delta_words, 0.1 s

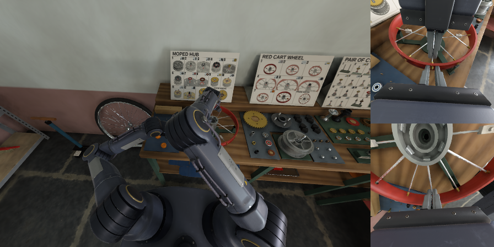R 59 598 429, -26 96 -12, 42 0 -91, 2. L 14 600 405, 68 66 32, 43 0 -90, 13. Base. Head 5 52. Camera 679, 0 79 61, 100 0 0

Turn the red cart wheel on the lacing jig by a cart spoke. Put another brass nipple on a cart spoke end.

R left 2 near 1 tipaway 0 close 2 L left 2 down 9 away 5 tipaway 0 B500500500
